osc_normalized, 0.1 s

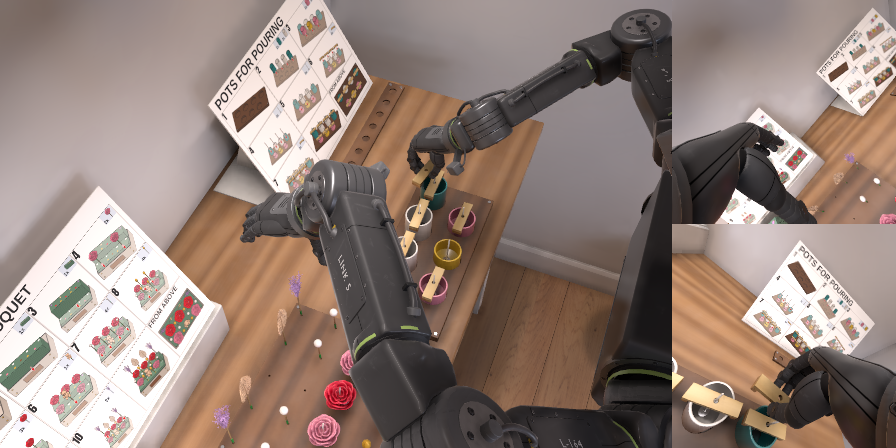R 489 -293 932, 2 -2 -100, 98 -22 2, 15, tips 13 24 105, 20 51 105, 5 51 105, -8 35 49, -18 34 44. L 541 118 1212, 0 0 -100, -99 17 0, 81, tips 13 10 103, 18 -89 104, 3 -90 105, -11 -90 102, -24 -88 86. Base. Camera 239 580 1993, 27 -53 -81, -91 -41 -4

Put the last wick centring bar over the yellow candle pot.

[-0.093, 0.107, 0.017, -0.001, -0.004, 0.056, 1.00, 0.000, -0.006, 0.006, -0.003, 0.006, 0.006, 0.000, 0.000, 0.000, 0.000, 0.000, 0.008, 0.000, 0.000, 0.000, 0.000, 0.000, 0.000, 0.000, 0.000, 0.000, -1.00, 0.000, 0.000, 0.000, 0.000, 0.000, 0.000, 0.000, 0.000, 0.000, 0.000, 0.000, 0.000, 0.000, 0.000, 0.000, 0.000, 0.000, 0.000]
